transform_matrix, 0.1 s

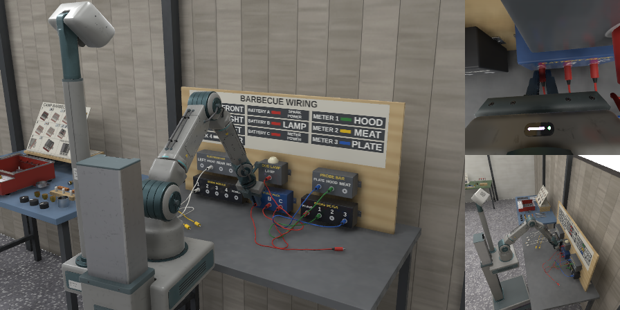R 702 -62 49, 52 -7 -85, -16 -99 -2, 12. Camera -1039 -737 773, 88 40 -27, 41 -91 -2
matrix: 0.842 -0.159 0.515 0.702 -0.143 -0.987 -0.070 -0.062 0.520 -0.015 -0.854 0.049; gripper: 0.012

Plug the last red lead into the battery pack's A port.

matrix: 0.841 -0.157 0.518 0.704 -0.140 -0.988 -0.072 -0.063 0.523 -0.013 -0.852 0.049; gripper: 0.000
